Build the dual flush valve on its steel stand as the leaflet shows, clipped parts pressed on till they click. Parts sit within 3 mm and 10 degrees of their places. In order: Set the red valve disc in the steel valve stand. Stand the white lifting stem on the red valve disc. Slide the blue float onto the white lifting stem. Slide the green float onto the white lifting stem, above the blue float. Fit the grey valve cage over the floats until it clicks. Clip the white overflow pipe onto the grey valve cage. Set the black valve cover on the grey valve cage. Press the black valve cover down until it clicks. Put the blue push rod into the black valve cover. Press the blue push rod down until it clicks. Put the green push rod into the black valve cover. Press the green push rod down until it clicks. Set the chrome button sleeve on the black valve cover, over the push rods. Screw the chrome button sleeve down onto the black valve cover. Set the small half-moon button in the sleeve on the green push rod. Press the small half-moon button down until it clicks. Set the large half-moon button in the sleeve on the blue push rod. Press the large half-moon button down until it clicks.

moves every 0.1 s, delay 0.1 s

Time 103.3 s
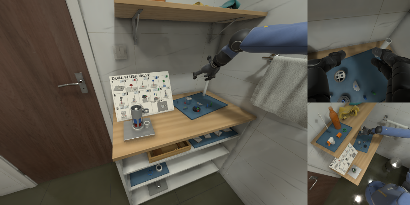C531 R597561450501566575600500499067t500454677i515543678m485544678e654496294 E516531

R538500527504515499500e489505517
R534501525504515499500
R528499520503513499500
R520498515502510499500
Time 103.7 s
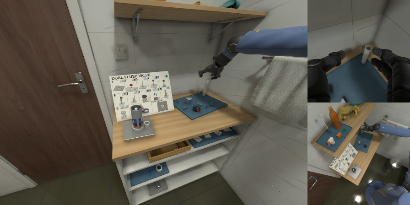C531 R614562461517563576597501478067t500455677i515543678m485544678e649497300 E516531

R510498508
R502498502501502499500
hold
hold
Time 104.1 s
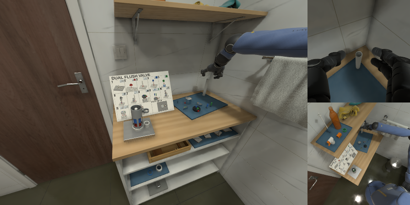C531 R619562464522562575596501471067t500455677i515543678m485544678e647498301 E516531

hold
hold
hold
R498498500
hold
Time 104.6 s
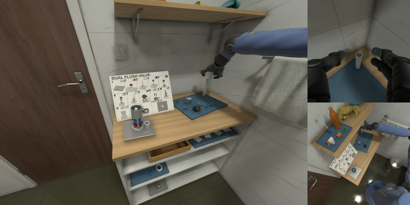C531 R619562464523562576596500471067t500455677i515543678m485544678e647498302 E516531

hold
hold
R500502500t500509500i500492500m500492500
R500505501t500512500i500488500m500488500
R500507502t500512500m500488500
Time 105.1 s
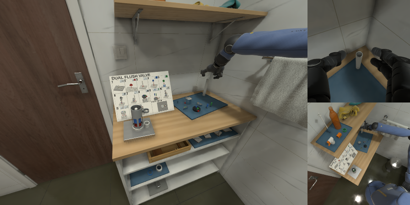C531 R619563465522562575596500471055t500461677i515538678m485539678e647498302 E516531

R500507502t500501499i500499500m500499500
R501506502t500509498i500495499m500494499
R501506502t500504500i500497500m500497500
R500506502
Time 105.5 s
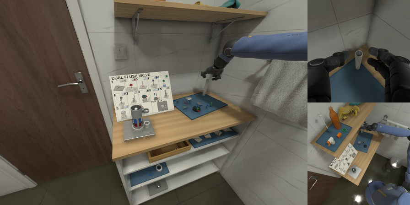C531 R620567466523562575596500471039t500470676i515532677m485532677e648500303 E516531

R500507503t500499501i500500501m500500501
R500507503t500511497i500492498m500491498
R500508503t500501500i500498500m500498500
R500507503t500507498i500495499m500494499
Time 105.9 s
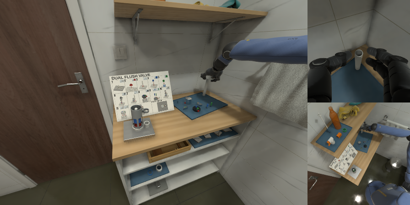C531 R620571468522562575596500471028t500475675i515527677m485526677e648503305 E516531

R500507504t500495501i500502501m500502501
R500507504t500496501
R500507503
R500504501
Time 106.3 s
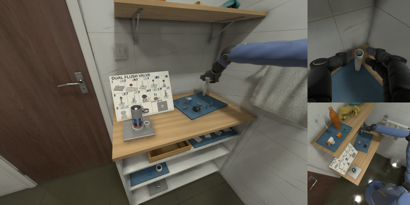C531 R621575470523562575596500471034t500471676i515528678m485528678e647505306 E516531

R499500500
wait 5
R499498499
hold
hold
R499498499t500505500i500496500m500495500
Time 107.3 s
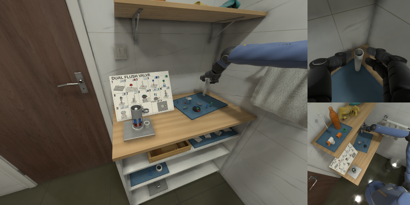C531 R621575470522562576596500471035t500471676i515528678m485528678e647505306 E516531

hold
Ri500496500
Rt500505500i500496500m500495500
Rt500504500i500496500m500495500
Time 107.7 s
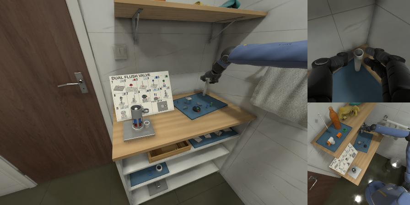C531 R621575470522562576596500471025t500476676i515524678m485523678e647505306 E516531

Rt500505500i500496500
Rt500505500i500496500m500495500
Rt500499500i500496500m500501500
Rt500505498i500497499m500496498
Rt500516493i500489496m500487495
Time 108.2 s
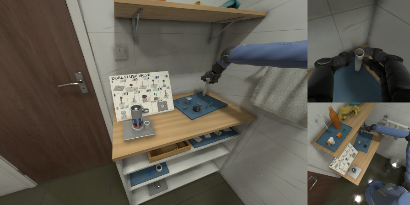C531 R621575470523562576596500471019t500478677i515520678m485520678e647505306 E516531

Rt500528487i500481492m500479492
Rt500529486i500478491m500477491
Rt500528486
Rm500477490
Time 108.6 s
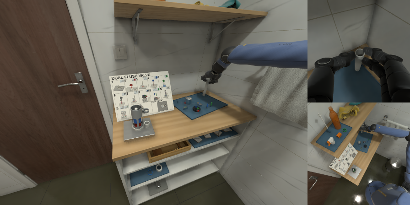C531 R621575470523562575596500471015t500482676i515520678m485519677e647505306 E516531

hold
Ri500478490
hold
R499492499
R499482499
R499474499
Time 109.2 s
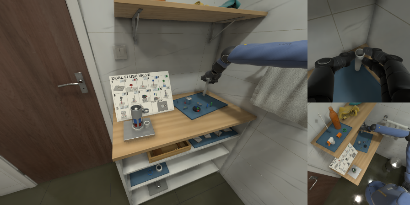C531 R621573470522562575596500471014t500482676i515519677m485518677e647504306 E516531

R498472499
R496473498500499499500
R491474494500497500500
R482478487499493500500i500477491m500480492e504490490
